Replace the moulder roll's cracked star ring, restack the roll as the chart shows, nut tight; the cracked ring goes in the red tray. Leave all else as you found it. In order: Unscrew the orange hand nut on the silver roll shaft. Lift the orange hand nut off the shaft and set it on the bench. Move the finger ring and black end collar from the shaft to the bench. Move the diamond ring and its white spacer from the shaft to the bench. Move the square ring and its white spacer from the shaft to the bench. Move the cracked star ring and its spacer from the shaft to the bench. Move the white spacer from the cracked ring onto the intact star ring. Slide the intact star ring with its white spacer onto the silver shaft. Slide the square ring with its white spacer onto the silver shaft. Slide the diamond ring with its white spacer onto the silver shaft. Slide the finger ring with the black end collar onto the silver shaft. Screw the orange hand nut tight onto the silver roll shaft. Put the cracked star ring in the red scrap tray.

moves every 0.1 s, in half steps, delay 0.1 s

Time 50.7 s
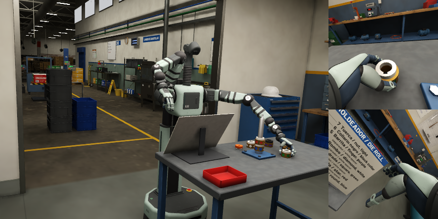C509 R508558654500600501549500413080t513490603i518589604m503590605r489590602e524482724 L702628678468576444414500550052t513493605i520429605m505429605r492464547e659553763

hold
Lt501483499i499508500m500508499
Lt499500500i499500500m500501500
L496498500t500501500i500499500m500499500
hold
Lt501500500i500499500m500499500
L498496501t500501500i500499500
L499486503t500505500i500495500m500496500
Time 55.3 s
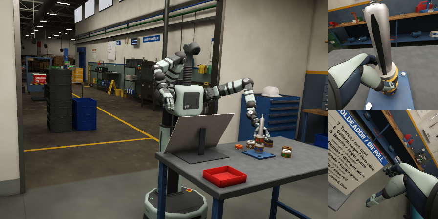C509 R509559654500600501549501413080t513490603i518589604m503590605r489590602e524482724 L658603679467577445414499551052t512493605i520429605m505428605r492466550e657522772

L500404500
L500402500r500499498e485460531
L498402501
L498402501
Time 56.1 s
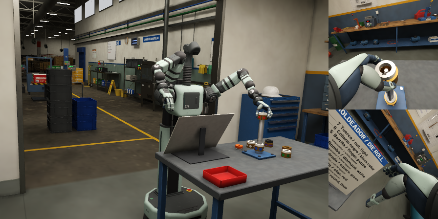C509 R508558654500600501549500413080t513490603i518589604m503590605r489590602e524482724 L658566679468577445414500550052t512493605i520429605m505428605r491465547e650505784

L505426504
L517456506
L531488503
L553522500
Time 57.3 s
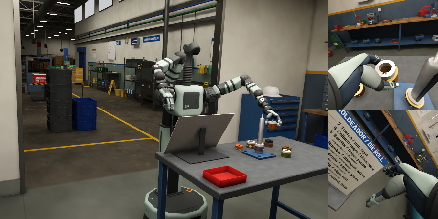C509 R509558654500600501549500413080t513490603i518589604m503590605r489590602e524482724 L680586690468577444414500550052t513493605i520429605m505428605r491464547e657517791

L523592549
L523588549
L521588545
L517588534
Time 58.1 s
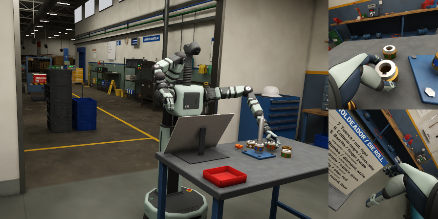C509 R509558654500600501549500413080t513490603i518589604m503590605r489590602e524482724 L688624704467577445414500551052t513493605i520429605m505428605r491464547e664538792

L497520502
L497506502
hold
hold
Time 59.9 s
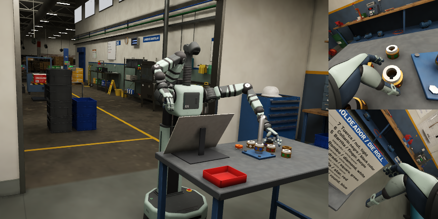C509 R508558654500600501549500413080t513490603i518589604m503590605r489590602e524482724 L689619706475587458414500550080t513508604i520412605m506412605r492466554e662531790

L499488503531500482500
L499490503530500481500e484466452
L500490504530500481500
L502492503531500482500
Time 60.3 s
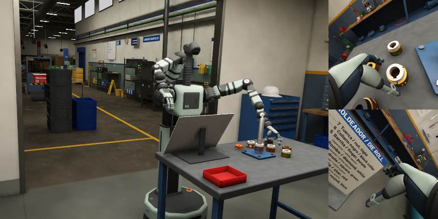C509 R508558654500600501549500413080t513490603i518589604m503590605r489590602e524482724 L690618707486596475414500550080t513508604i520414605m506413605r492466555e660524783

L501492502528500484500
L498494501523500487500
L498494501516500491500
L498496501510500494500
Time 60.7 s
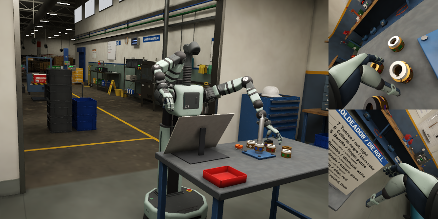C509 R508559654500600501549500413080t513490603i518589604m503590605r489590602e524482724 L691617708496600494414500551080t513508604i520413605m506413605r492466555e656519773

L499498503
hold
hold
hold
hold
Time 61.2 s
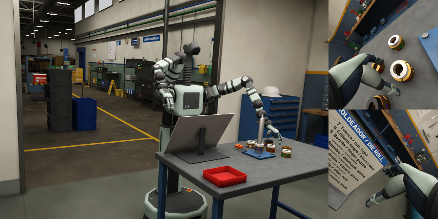C509 R508558654500600501549500413080t513490603i518589604m503590605r489590602e524482724 L691617709498600497414500551080t513508604i520413605m506413605r492466555e654518770

hold
L496498500
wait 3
L495502496t500495501i500506501m500503500
L491508489t500491501i500509501m500507500
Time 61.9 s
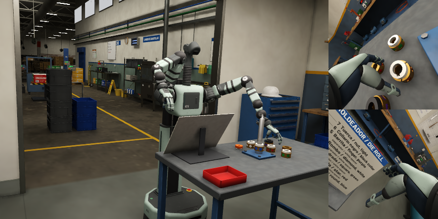C509 R508558654500600501549500413080t513490603i518589604m503590605r489590602e524482724 L691617708498600497414500551080t513508604i520414605m506413605r492466555e654518770

L487514482t500488500i500512500m500510500
L485516478499502498500t500489500i500511500m500511500
L486516480t500491500i500510500m500511500
L488510484t499491500i500505500m500511500
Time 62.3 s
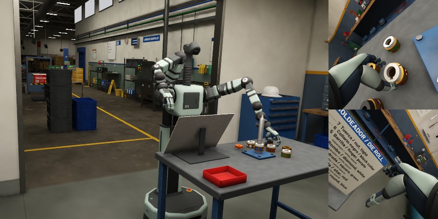C509 R508559654500600501549500413080t513490603i518589604m503590605r489590602e524482724 L688620704498600497414500551057t513495605i520427605m505424605r492466555e654520766

L493504492t500495500i500505500m500505500
Li500505500m500505500
Lt500497500i500502500
Lt501484498i499507499m500508498r500500498
Lt502472494i499512498m499512497
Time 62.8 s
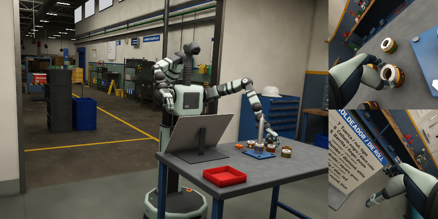C509 R508558654500600501549500413080t513490603i518589604m503590605r489590602e524482724 L688621703498600496414500551044t513490605i520433605m505433605r492466555e653522764

Lt502469492i498514498m499514496r500500497
Lt502471492i499515497m500515496
Lt502476494i499514498m500513497r500500498
Lt501481497i499511499m500511498r500500498
Lt501484497i499509499m500509498r500500498
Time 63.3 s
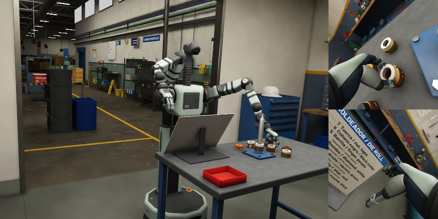C509 R508558654500600501549500413080t513490603i518589604m503590605r489590602e524482724 L688621703498600497414500551042t513488605i520433605m505434605r492466551e653522764

L498494501t501487498i499507499m500507498r500500498
L498486501t500490499i499505499m500505499r500500498
L499476503t500491499r500499498
L509462508
L524456514500496500500t501486498i499506499m500506499r500499499
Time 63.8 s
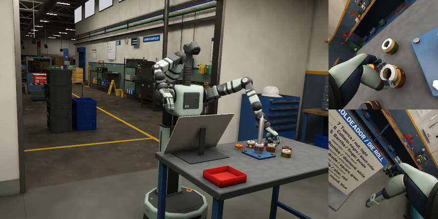C509 R508558654500600501549500413080t513490603i518589604m503590605r489590602e524482724 L688619703498600497414500551043t512490605i520434605m505434605r492466549e653520765

L547468526500488500500t501484498i499507500m500507499r500499499
L570488538500480500500t501483497i499508499m500508498
L588502546500476500500r500499499
L592506549500476500500t501484498
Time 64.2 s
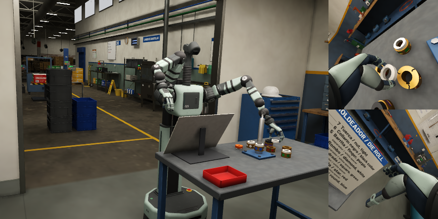C509 R508558654501600501549500413080t513490603i518589604m503590605r489590602e524482724 L697613708499600496410500544043t512489604i520433605m505434605r492464548e654518769

L586504546502478499500t501485498
L570502538500482500500
L548500528499488498500
L528498516499494498500
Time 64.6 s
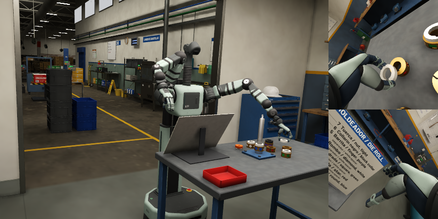C509 R509558654500600501549500413080t513490603i518589604m503590605r489590602e524482724 L715614717499600497405500530042t512489604i520434605m505434605r492464547e657524770

L511498507
L504498502500498500500
hold
hold
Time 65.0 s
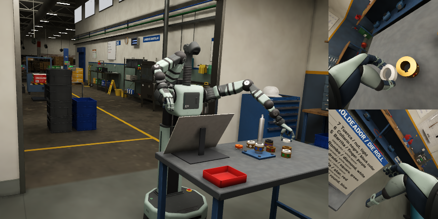C509 R508558654500600501549500413080t513490603i518589604m503590605r489590602e524482724 L720615719499600496404500527042t512489604i520434605m505434605r492464547e657525770

hold
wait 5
L495500491500502500500
L492504477500504500500
L485510458502506499500
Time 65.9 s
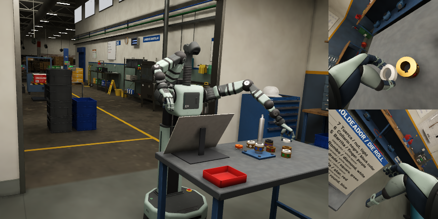C509 R508558654500600501549500413080t513490603i518589604m503590605r489590602e524482724 L720615718499600496404500527042t512489604i520434605m505434605r492464547e657526770

L482514448502508499500
L485518458499506498500
L492522477
L496518493
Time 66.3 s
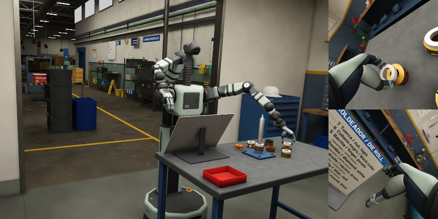C509 R508559654500600501549500413080t513490603i518589604m503590605r489590602e524482724 L717618709499600497405500531042t512489604i520434605m505434605r492464547e656529763

L497510499
L497504502500502500500
hold
L499498503
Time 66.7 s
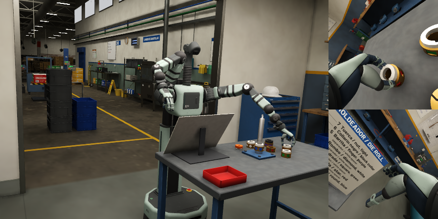C509 R508558654500600501549500413080t513490603i518589604m503590605r489590602e524482724 L717621708499600497405500532042t512489604i520434605m505434605r492464547e656531761

hold
Lt500489499i500505500m500505499
Lt500496500i500502500m500502500
L498496501t500501500i500499500m500499500
hold
L496494500i500499500m500499500
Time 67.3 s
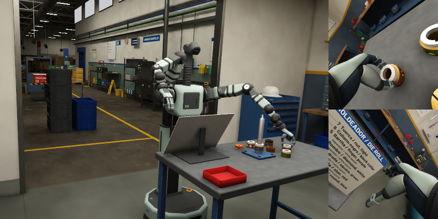C509 R508558654500600501549500413080t513490603i518589604m503590605r489590602e524482724 L717621708499600497405500532045t512491605i520433605m505433605r492464547e656532761

L496486500t500501500i500499500m500499500
L497480502t500503500i500497500m500497500
L499480507494498501500t500507500i500494500m500493500r500501502
L500484509489498504500t500509500i500491500m500490500r500502505
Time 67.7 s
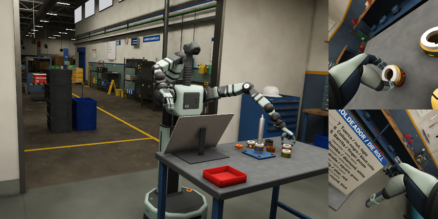C509 R508558654500600501549500413080t513490603i518589604m503590605r489590602e524482724 L717619708499600496405500532049t512493604i520431605m505431605r492464547e655530762

L501492511479498507500t500510500i500489500m500489500r500502506
L500496509473498509500t500510500i500489500m500489500r500501505
L501498511468498509500t500510499i499492500m500489500r500500504e524516562
L500498512466498510500t501508499i499495500m500491500
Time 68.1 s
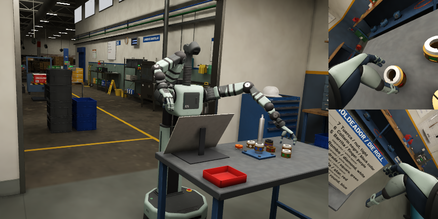C509 R508558654500600501549500413080t513490603i518589604m503590605r489590602e524482724 L717617709494598480405500530074t512505605i520417605m505418605r492466553e658529770

L501500513466496510500i500495499
L500500512466496510500
L500502512466498510500t500501500
L500502512468498509500
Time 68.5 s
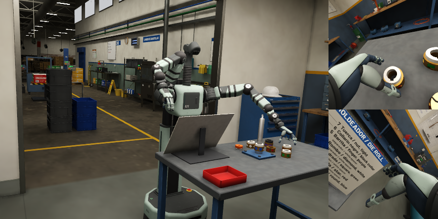C509 R508558654500600501549500413080t513490603i518589604m503590605r489590602e524482724 L718618711488589457404500528080t513511603i520412605m505411605r492466555e663533783

L500502512472498507500
L500500509476498507500
L499500507482498505500
L498500505489498504500
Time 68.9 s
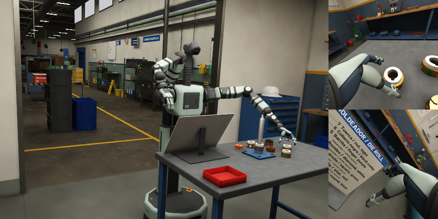C509 R509558654500600501549500413080t513490603i518589604m503590605r489590602e524482724 L718618712484579441404500526080t513511603i520411604m505411605r492466555e664539792

hold
hold
hold
L495506496t500497501i500502501m500501500
L495518491t500493502i500505501m500505500
